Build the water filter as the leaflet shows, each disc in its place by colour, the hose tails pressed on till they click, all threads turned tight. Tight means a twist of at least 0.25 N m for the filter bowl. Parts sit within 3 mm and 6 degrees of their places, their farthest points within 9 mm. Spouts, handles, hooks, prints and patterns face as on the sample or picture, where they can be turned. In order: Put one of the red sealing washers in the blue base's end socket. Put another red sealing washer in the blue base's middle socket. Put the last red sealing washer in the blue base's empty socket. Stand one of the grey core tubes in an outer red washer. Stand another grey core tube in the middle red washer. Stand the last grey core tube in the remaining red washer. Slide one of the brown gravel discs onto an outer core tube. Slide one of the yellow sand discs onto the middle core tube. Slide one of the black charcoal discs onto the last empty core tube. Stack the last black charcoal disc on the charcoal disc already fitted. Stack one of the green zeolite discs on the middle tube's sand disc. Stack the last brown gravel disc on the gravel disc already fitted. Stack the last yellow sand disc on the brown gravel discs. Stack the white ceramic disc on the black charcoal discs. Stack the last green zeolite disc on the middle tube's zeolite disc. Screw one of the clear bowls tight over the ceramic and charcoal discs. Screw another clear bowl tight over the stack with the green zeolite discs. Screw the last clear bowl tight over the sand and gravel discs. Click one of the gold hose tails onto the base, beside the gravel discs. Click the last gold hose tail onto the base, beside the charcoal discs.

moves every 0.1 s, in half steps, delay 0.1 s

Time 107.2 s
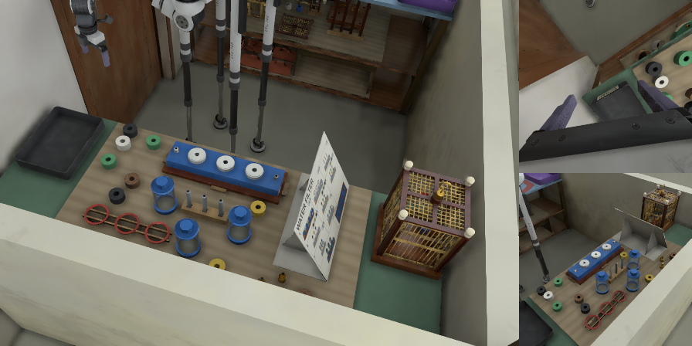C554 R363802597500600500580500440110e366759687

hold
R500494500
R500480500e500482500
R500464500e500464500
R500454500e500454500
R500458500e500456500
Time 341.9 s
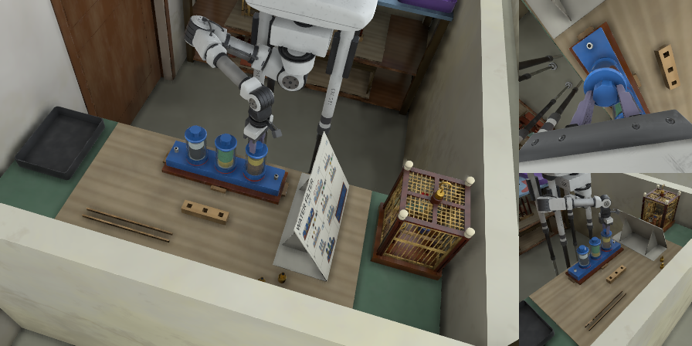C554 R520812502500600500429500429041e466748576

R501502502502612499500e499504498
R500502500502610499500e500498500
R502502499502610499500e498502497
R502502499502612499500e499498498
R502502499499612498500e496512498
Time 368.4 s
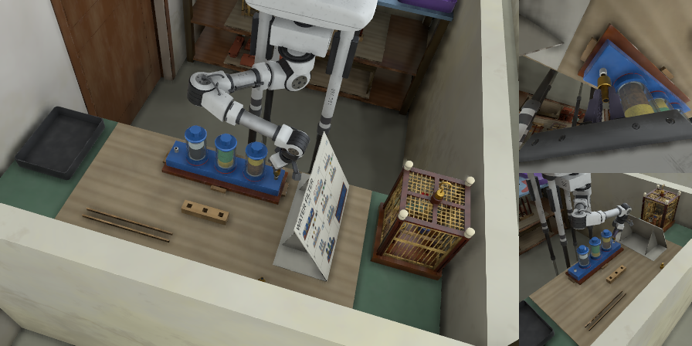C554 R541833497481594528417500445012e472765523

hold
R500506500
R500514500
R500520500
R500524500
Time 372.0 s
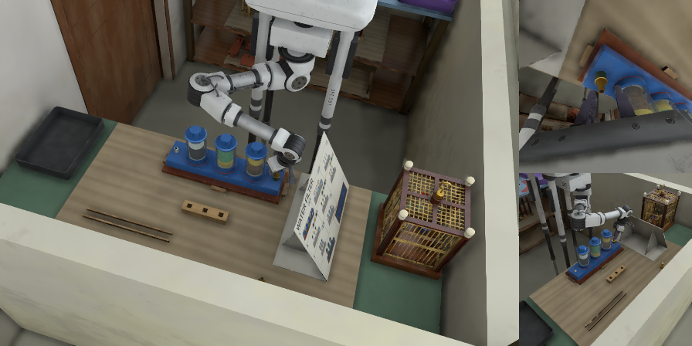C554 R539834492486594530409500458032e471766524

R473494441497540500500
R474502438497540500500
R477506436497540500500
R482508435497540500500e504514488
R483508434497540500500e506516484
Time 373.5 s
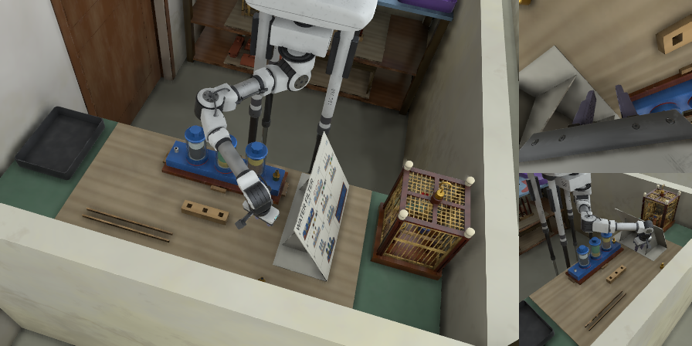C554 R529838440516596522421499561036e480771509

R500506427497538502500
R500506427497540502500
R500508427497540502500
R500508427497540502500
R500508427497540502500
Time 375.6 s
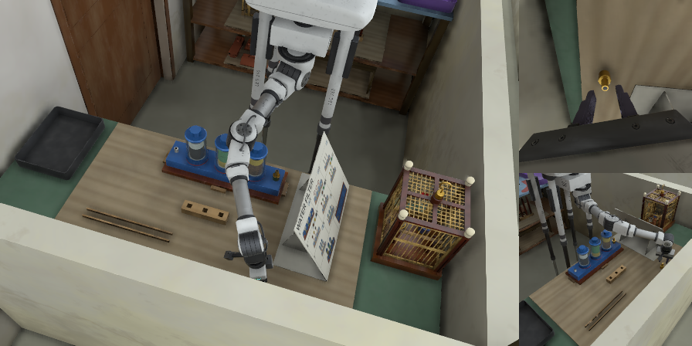C554 R530851397521598501494500600036e506781486

R499534498
R500524500
R500512500
hold
hold
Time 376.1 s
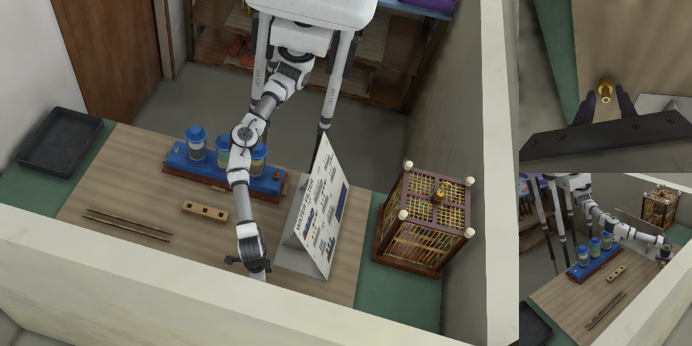C554 R530857397521598501493500600036e507784486

R500500500500500500464
hold
hold
hold
hold
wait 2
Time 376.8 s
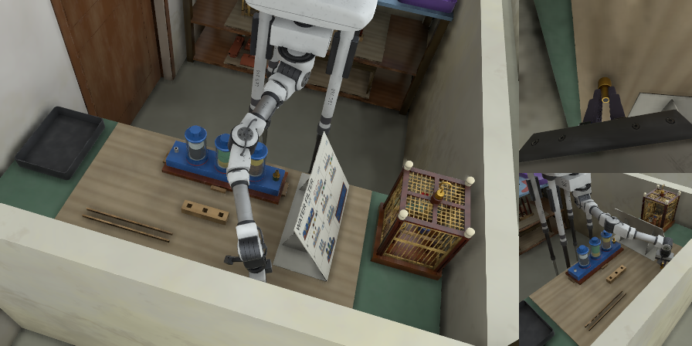C554 R530857397521598501493500600013e507784486

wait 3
R495482503
R489466512
R466458536500502500500
R443464559
R427470573500504500500
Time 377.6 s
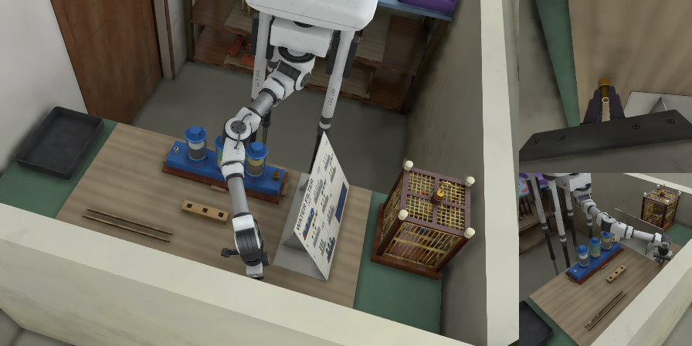C554 R525851402520598501494500600012e502781489

R424478577502504499500
R424480580502504499500
R424480580e429490581
R423480578500504500500e436490583
R424482577
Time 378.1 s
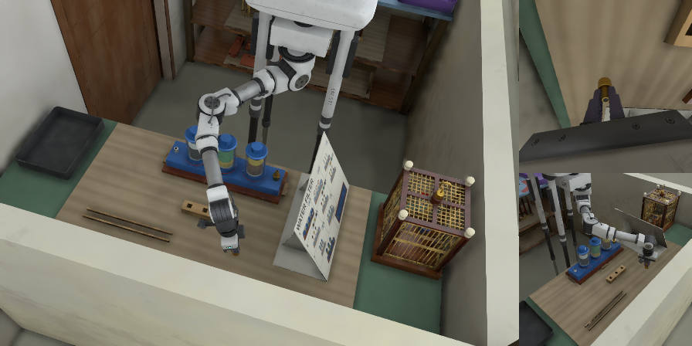C554 R503844423521598500498501600012e477774513

R426482579503504500500
R426480579
R424480580500502500500
R423480578500502500500
R424480577500504500500
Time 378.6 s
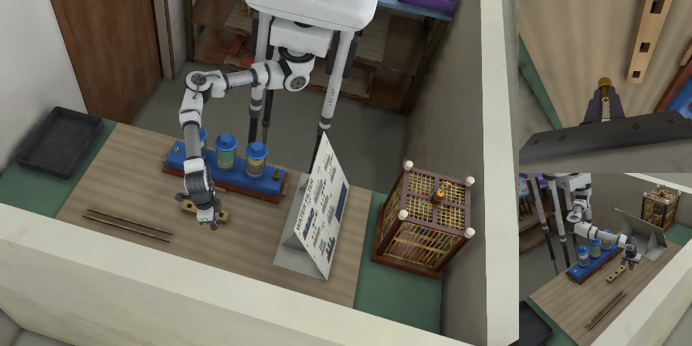C554 R483839444521598499501500600012e466770535

R427480577
R429482581500504500500
R432482584
R436482586502504499500
R438480589
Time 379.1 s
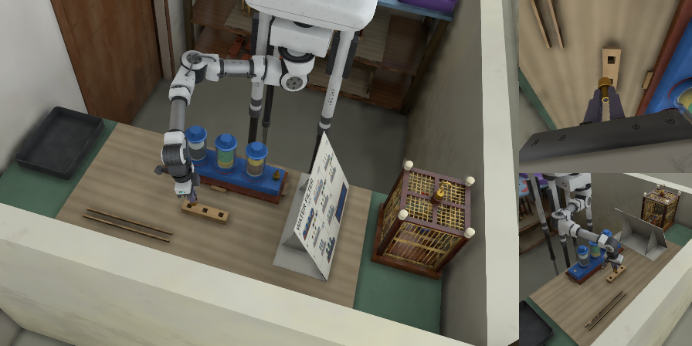C554 R465834465521598499504500600012e462766556

R445480592501504502500
R449480594
R455480597500502500500
R460482601502504499500
R467482603
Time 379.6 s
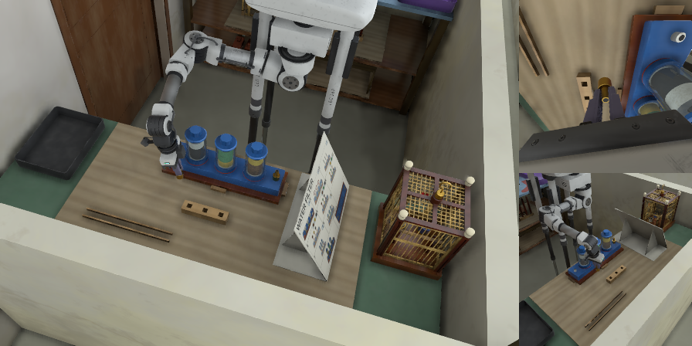C554 R452829490521598498507500600012e463763579

R475482605500504500500
R479486607e528496593
R481494606500504500500
R484512592
R487528572502502499500
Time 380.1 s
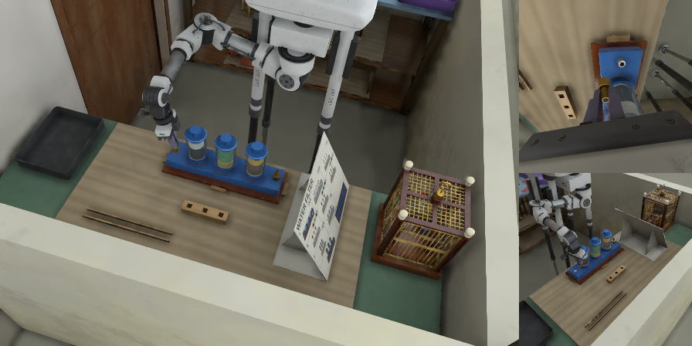C554 R446827515520598497510501599012e469761598

R494536543
R497534517500502500500
R500520503
hold
hold
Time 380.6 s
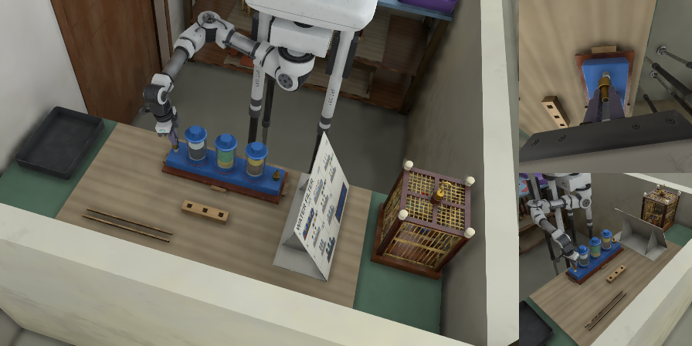C554 R445834523521598497511500599012e472764606

hold
R500500503
R502500506
R502506506
R501514502
R500522500
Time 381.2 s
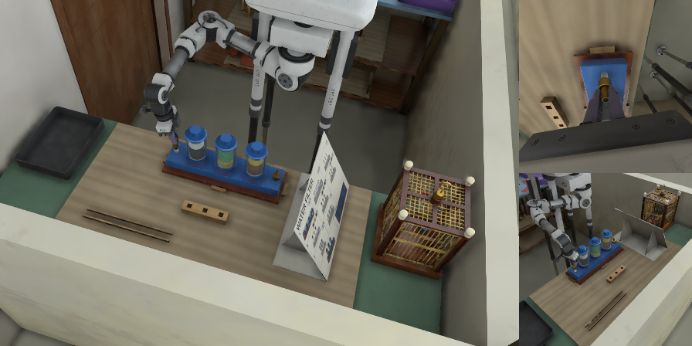C554 R445835524521598497511500599012e472765607

R500524500
R500526500
R500526500
R500524500
R500524500
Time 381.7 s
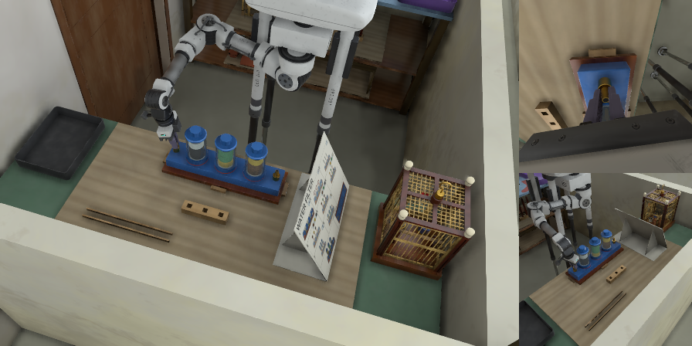C554 R445841524521598497511500599012e471767607

R500524500
R500534500
hold
R500530500
hold
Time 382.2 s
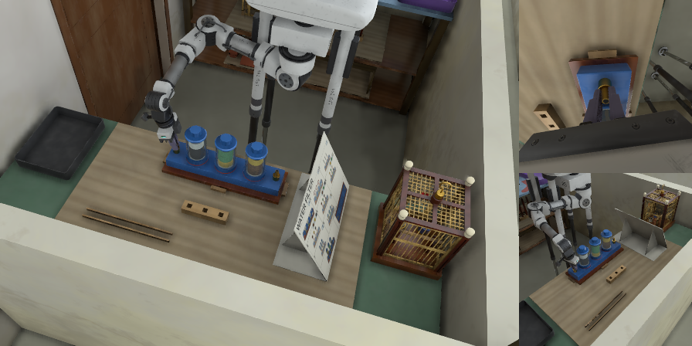C554 R445843523521598498511500599012e471769606

hold
R500516500
R500506500
R500500500
R500498500
R500496500
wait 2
R500496500500500500520
hold
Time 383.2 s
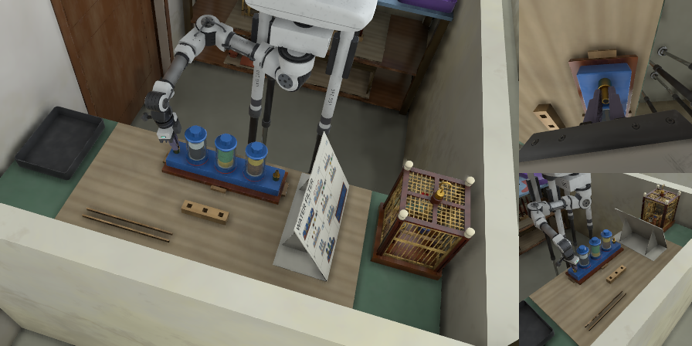C554 R445843523521598498511500599012e471768606

hold
hold
hold
hold
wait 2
R500484500
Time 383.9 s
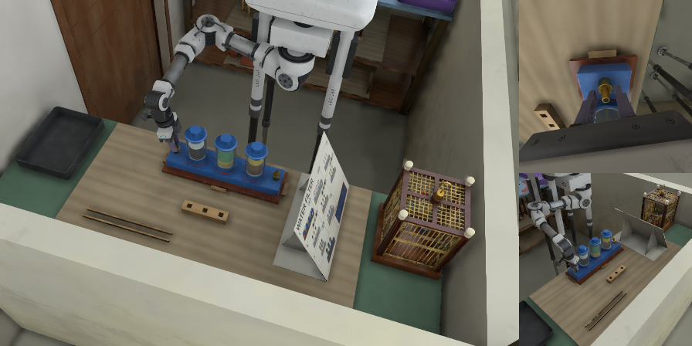C554 R445842523521598498511500599032e471768606

R500464500500500500540
R497438502500500500540
R492420503500500500540e508468504
R486408505500500500540
R480404506500500500535
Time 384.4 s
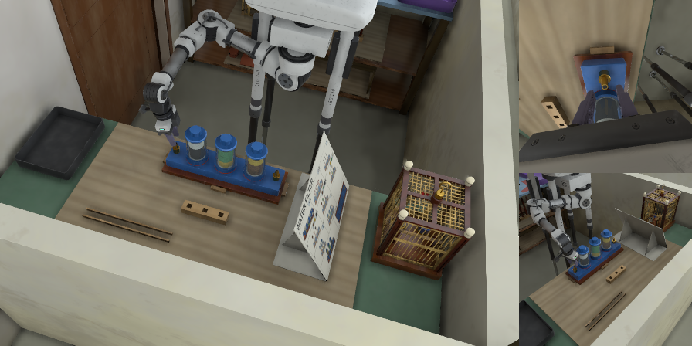C554 R444828524520598498511500599052e473761607

R476404507
R474408508
R476418507
R477430506
R482450505
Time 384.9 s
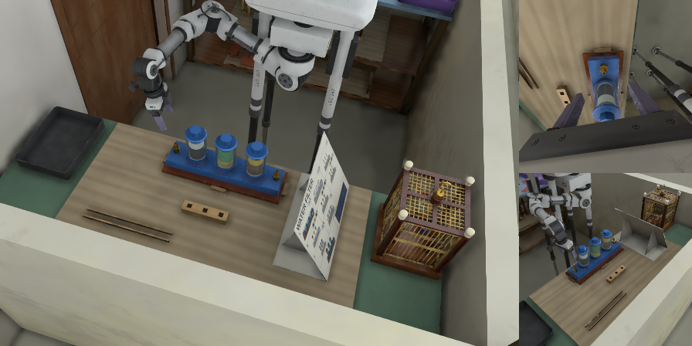C554 R438805526521598498511500599080e474750604

R488468504
R494486502
hold
R500500500
hold
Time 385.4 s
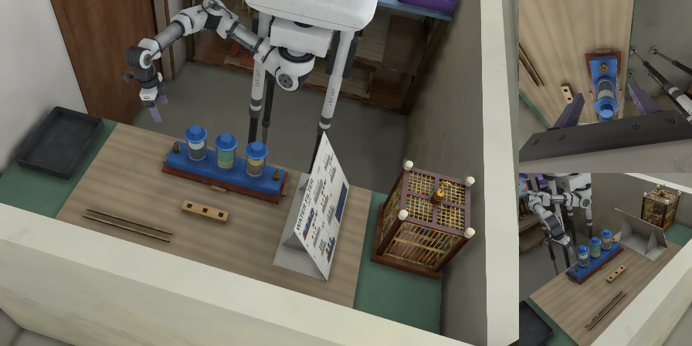C554 R435799526521598498511500599080e474749603

hold
hold
hold
hold
hold
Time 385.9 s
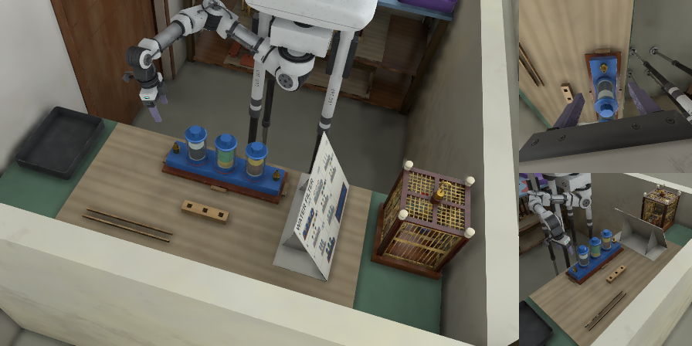C554 R435799526521598498511500599080e474749603

hold
hold
hold
hold
hold
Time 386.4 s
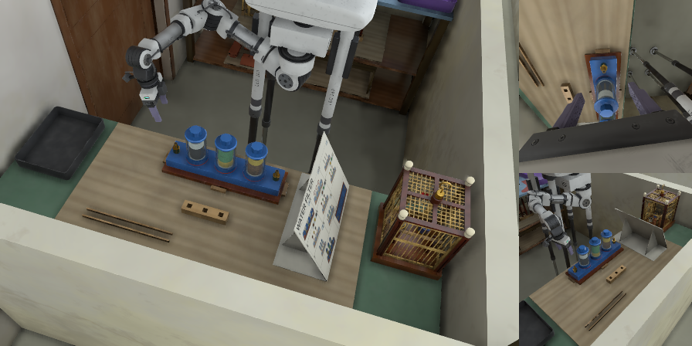C554 R435799526521598498511500599080e474749603

done
